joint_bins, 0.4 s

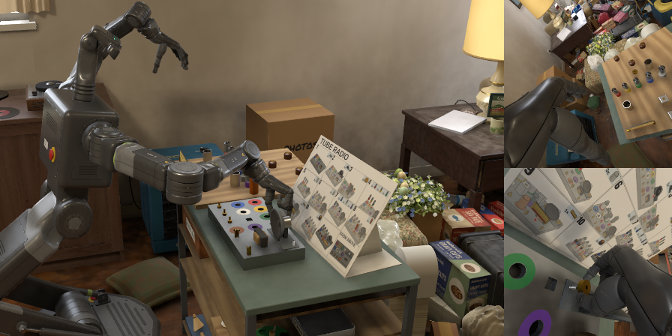R joints 93 73 -88 108 44 -82 54, 514 -470 82, -14 -34 -93, 93 -37 0, 11, tips 16 29 124, 16 63 125, 7 45 63, -10 43 56, -22 41 51. L joints 139 49 -77 111 95 -103 62, 434 192 404, 0 0 -100, -100 0 0, 96, tips 15 12 123, 21 -106 124, 4 -106 125, -13 -107 122, -28 -104 102. Torso joints 161. Base. Camera -415 -1997 1006, 44 81 -39, 88 -47 1

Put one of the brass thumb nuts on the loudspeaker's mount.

126 126 127 129 123 126 131 0 128 128 128 128 128 128 128 128 128 128 128 128 128 128 128 128 128 128 128 128 128 128 255 128 128 128 128 128 128 128 128 128 128 128 128 128 128 128 128 128 128 128
